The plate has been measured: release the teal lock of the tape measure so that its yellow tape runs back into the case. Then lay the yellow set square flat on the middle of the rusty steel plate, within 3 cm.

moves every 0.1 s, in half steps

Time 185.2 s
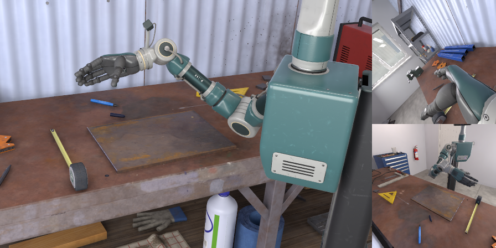C526 R445616555460531414410502543096t515488623i521606624m504606625r487607622l472604602e555648574

R502498497
Rm500498500
Ri498500500m500481499r500489501l500498501
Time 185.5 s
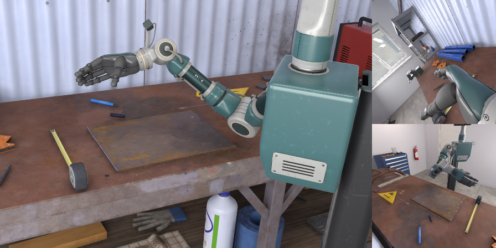C526 R445616555460531414410503543096t515488623i521606624m504605625r487606622l472604602e555648574

Ri496500500m500456485r500458494l502476507
Ri495500500m502445462r502437467l506446496
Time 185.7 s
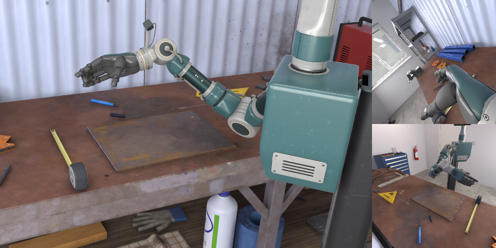C526 R445616555460531414410503543086t515488623i518605624m504573618r487578620l473590608e555648574

Rm502458456r503449447l507439468
Ri498500500m502482469r502476456l505461455
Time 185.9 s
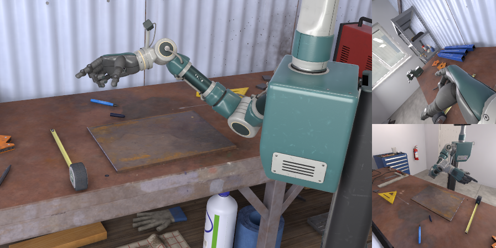C526 R445616555460531414410503543071t515488623i516604624m506545585r490540580l478542587e555648574

Rr501496479l501489465
Rm500499494l500501483
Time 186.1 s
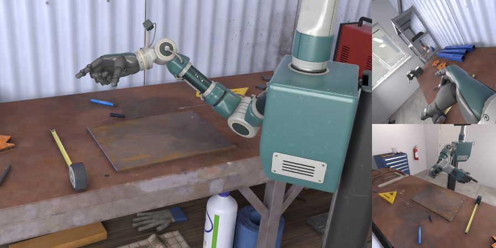C526 R445616555460531414410503543071t515488623i516605624m506544579r490539570l478539564e555648574

Ri500499500m500500495r500501495
R501504494499502497500t500503501i500497501l501500497
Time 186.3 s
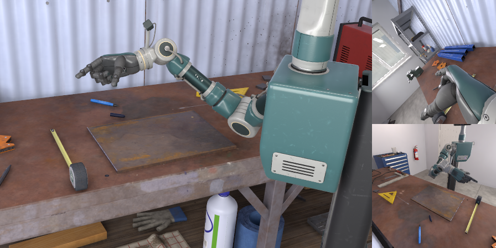C526 R445616555460531414410503543071t515488623i516604624m506544575r490540568l478539561e555648574

R501512487500508493500t500510503i500490503m500500497r500500496l501500497
R501524475499514486500t499500500i499497501m500500499r500500499l500500499
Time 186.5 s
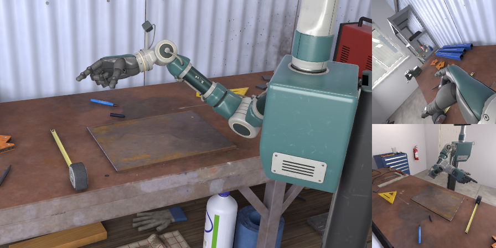C526 R445618553458532415411506546063t515493625i516599626m506544574r490540566l479539559e556648574

R501532466500520479500t500501500
R500538463501524475500t500499500m500500501l500500501
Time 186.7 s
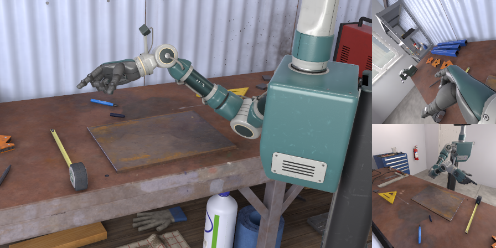C526 R445622550454536419416513553065t515491624i515600625m506544574r490540566l478539559e557649574

R501540462499526474500t500511503i500492502m500500499r500500499l500500499
R501544459497526473500t500503500i500499500m500500501r500500501l501500500
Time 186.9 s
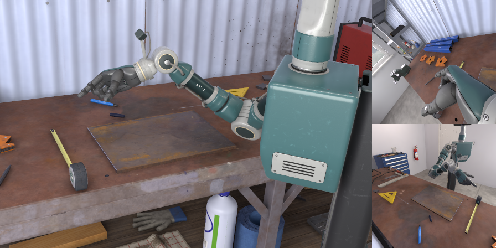C526 R445627547450540423423521561058t515497625i515596626m506544574r490540565l478539559e557649573

R501544459499526474500t500503500i500498500
R500542461499526474500t500500499i500497499m500500501r500500501
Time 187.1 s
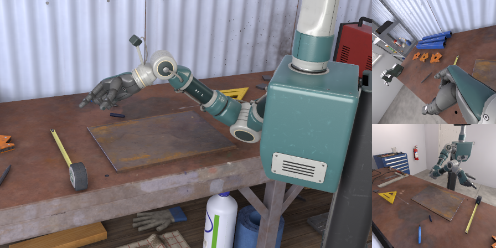C526 R444632543447544428432528567057t515497625i515594627m506544574r490540566l479539559e556651571

R500542461499526474500t500502499i500496498e470514471
R498544460498526471500t500503499i500497498
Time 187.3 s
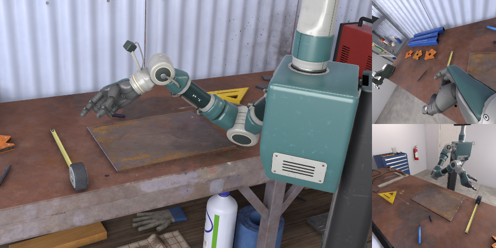C526 R444637539445549433442535573053t515499624i515590626m506544575r490540566l479539559e553652569

R498544460498526471500t500504500i500501499
R494550459500522477500t500506500i500496500r500500499
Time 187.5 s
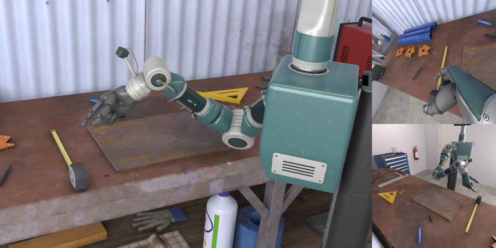C526 R444641536444554437453541578051t515501624i515591625m506544575r490540566l479539559e549653565

R486564460500516484500t500503500i500499500
R485564466501508491500t500501500i501500500e491520467
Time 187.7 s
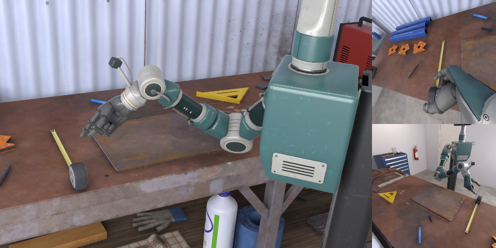C526 R442649532444557440459543580047t515504624i515589625m506544575r490540566l479539559e547655562

R486548476500504496500i500502500e499516474
R492528486e499508486
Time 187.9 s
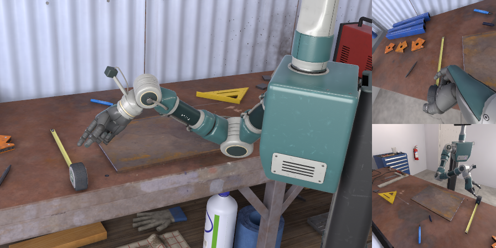C526 R440653530444558441460544581049t515503624i515590625m506544575r490540566l479539559e547657559

hold
hold
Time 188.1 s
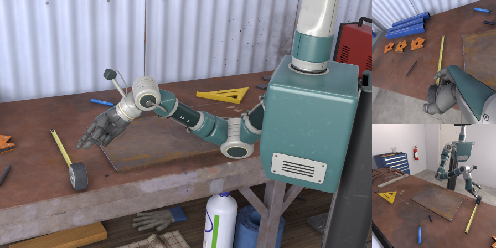C526 R440654530444558441460544581049t515503624i515590625m506544575r490540566l479539559e547657558

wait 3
R502498497
R503498495
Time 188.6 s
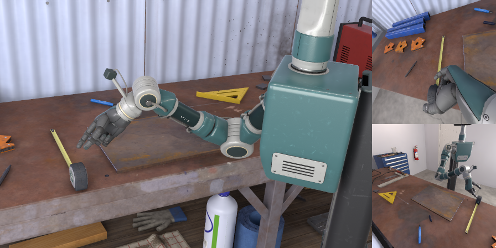C526 R440654530444558441460544581049t515503624i515590625m506544575r490540566l479539559e547657558

hold
hold
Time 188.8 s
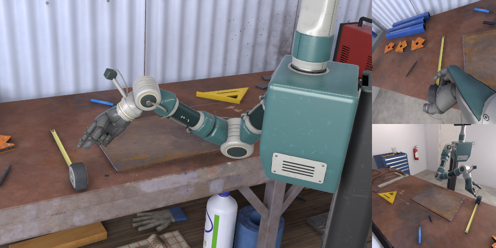C526 R441654529444558441460544581049t515503624i515590625m506544575r490540566l479539559e547657558

R500502496
R498514492500498500500
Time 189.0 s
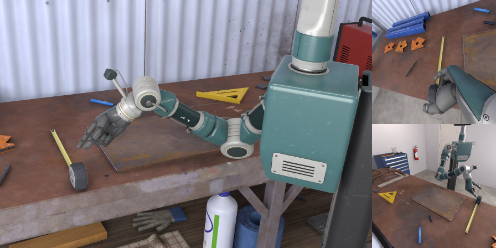C526 R440654529444558441460544581049t515503624i515590625m506544575r490540566l479539559e547658558

R493528489
R492540486500498500500
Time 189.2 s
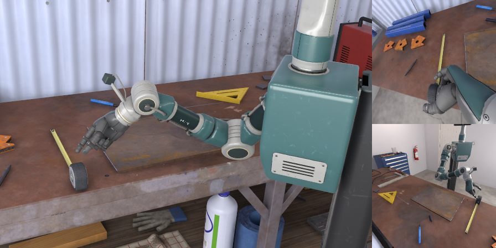C526 R439658528444558440459544580049t515503624i515590625m506544575r490540566l479539559e547658558

R492544486500498500500
R495544488
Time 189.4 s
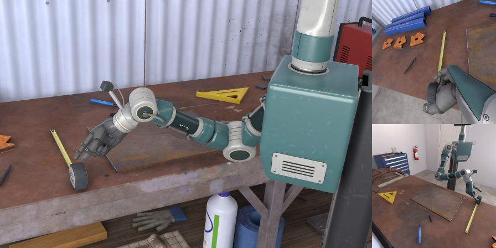C526 R438663527445558440459544580049t515503624i515590625m506544575r490540566l479539559e548659557

R498538492e511512488
R500532496e511510488
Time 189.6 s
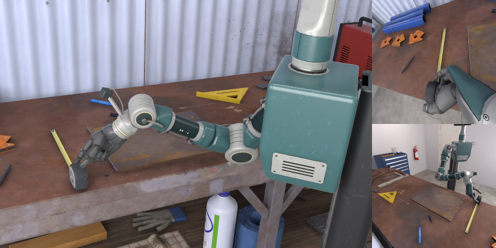C526 R438667526445558440459544580049t515503624i515590625m506544575r490540566l479539559e549660555

R501524498e510508494
R501514498
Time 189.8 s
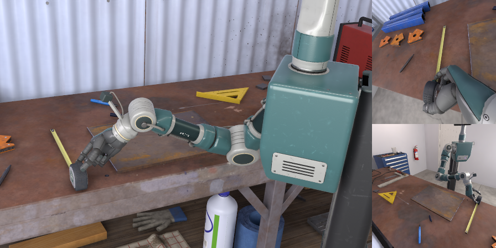C526 R438669526445558440459544580049t515503624i515590625m506544575r490540566l479539559e550661555

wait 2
Rt500503500i500497500
Rt500508500i500491500
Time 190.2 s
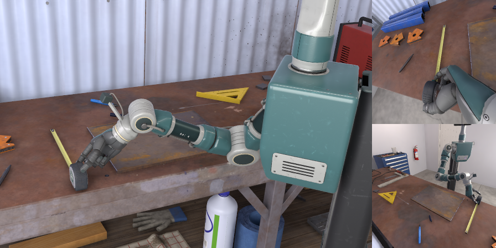C526 R438669526445558440459544580048t515503624i515590625m506544575r490540566l479539559e551661554

Rt500512500i500488500
Rt500501500i500499500
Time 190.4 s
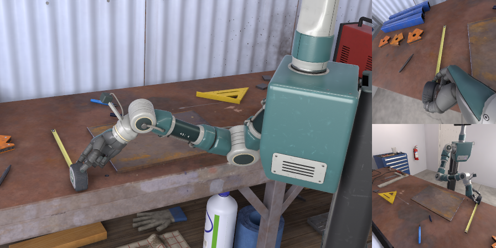C526 R438669526445558440459544580039t515509624i515583625m506544575r490540566l479539559e551661554

Rt500501500i500499500m500500498l500500499
Rt500505500i501495500m500500497r500500497l500500497
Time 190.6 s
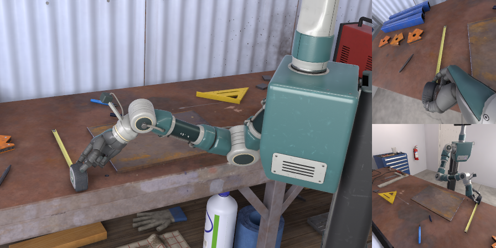C526 R438669526445558440459544580039t515509624i515584625m506544573r490540565l479539559e551661554

Rt500509500i501491500m500500497
R501498498503500502500t500509500i500491500m500500497r500500497
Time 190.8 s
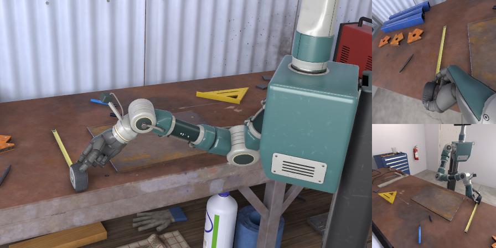C526 R438669526445558440459544580037t515511625i515582626m506544572r490540563l479539557e551661554

R501496498509500505500t500509499i500491499m500500497r500500497l501501498
R502496497513500505500m500500497l501501498e502494513
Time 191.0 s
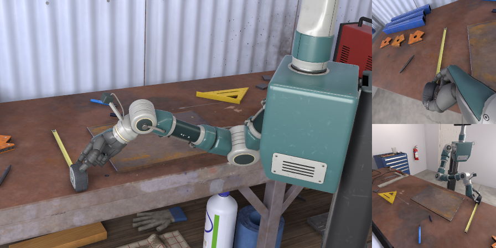C526 R438669527444559442458540581035t515512624i515581625m506544570r490540562l479540556e551661555

R502494497515500506500t501509499i501491499m500500497r500500497l501501498e500482528
R499492495514498508500t500509499m500500497r500500497l500500498e493460556
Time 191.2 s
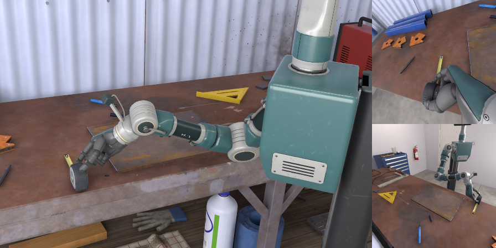C526 R438668526442560445457535583034t516512624i515580625m506544568r490540560l479540554e551660557

R499494497512500507500e489440575
R503498502t499510499i501491499m501500497r500501498l500500498e493454556
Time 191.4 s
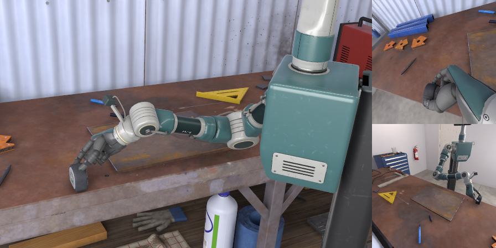C526 R438668527441561448456530585032t516514624i515578625m506544566r490540559l479540553e550654565

Re498480524
hold
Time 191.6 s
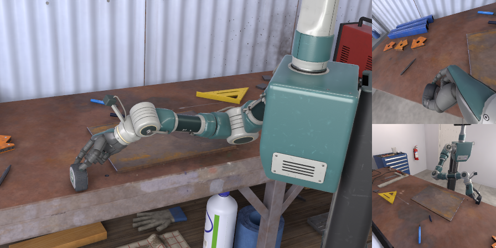C526 R438668527441561448456530585031t517514624i516578625m507544564r490541558l479540552e549652568

Rt498510499m500501498r499501499l500501499
Rt498507500i500494500r500501499
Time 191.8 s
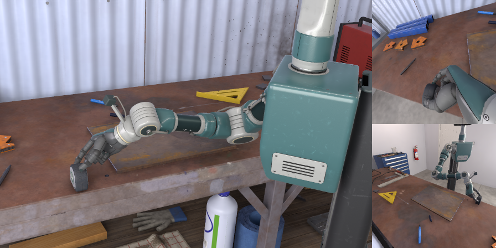C526 R438668527441561447456530585031t517515624i516578625m507545563r490541557l479541552e549652568

Rt499502500i500498500m499500500
Rt500499500i500501500m500499501r500499501l500499501
Rt500498500i500501500r500499501
Rt500498500i500502500
Rt499497500i500502500
